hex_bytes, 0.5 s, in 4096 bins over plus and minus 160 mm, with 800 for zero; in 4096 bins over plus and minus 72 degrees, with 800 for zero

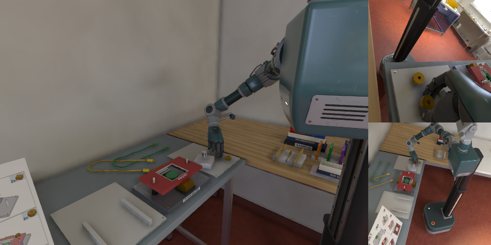R 167 461 913, 0 100 1, 4 1 -100, 22, tips 15 26 124, 25 63 126, 6 64 125, -10 40 62, -21 39 56. Base. Camera 477, 0 31 95, 100 1 0

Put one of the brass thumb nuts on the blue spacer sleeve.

7388AA6267FB800733ECC80882D7FB8008008007F57EF80080280A7D67F280E7E0800800800
